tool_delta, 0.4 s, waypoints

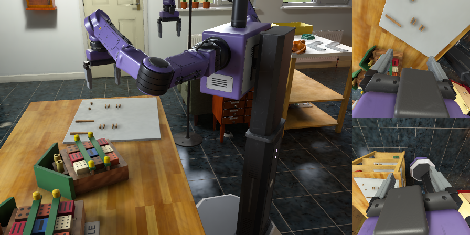R -36 318 1753, 0 100 0, 93 0 36, 94. L -263 374 1102, 0 100 0, 88 0 48, 94. Base. Camera 596, 0 42 91, 100 0 0

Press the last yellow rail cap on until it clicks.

done
